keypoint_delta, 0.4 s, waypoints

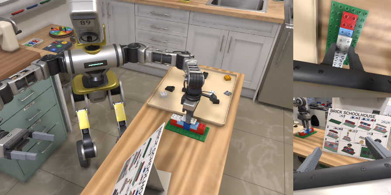R -330 605 520, 99 7 -10, -7 -33 -94, 110. L 200 749 813, 0 100 1, -44 1 -90, 31. Base. Camera 818, 0 61 79, 100 -1 0

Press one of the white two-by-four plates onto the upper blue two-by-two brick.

R500500498498500504501500503 L501501501513500526486500471 B499500500
